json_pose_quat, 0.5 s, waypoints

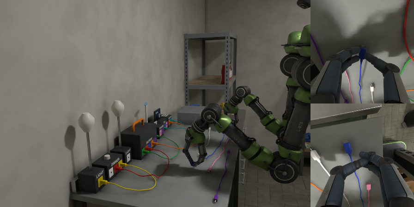R 404 -351 41, -1 -10 -100, -100 6 1, 0, tips 0 4 135, 12 2 142, -12 0 141. L 508 235 41, 3 9 -100, 96 -29 1, 9, tips 0 13 143, 12 -13 146, -12 -13 146. Base. Camera 268 1286 526, 36 -91 -20, -93 -36 -4
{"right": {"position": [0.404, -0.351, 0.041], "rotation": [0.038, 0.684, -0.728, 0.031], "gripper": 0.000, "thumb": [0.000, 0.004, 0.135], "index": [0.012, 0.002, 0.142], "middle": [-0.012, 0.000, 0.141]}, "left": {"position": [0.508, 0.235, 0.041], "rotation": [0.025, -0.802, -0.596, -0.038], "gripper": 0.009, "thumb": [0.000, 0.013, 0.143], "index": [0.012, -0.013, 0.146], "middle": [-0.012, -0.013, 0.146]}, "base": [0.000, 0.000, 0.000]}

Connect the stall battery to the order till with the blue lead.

{"right": {"position": [0.406, -0.341, 0.066], "rotation": [0.036, 0.724, -0.688, 0.032], "thumb": [0.000, -0.006, 0.146], "index": [0.012, 0.004, 0.146], "middle": [-0.012, 0.004, 0.147]}, "left": {"position": [0.507, 0.225, 0.067], "rotation": [0.023, -0.834, -0.550, -0.039], "gripper": 0.000, "thumb": [0.000, -0.019, 0.123], "index": [0.012, 0.017, 0.130], "middle": [-0.012, 0.018, 0.129]}}
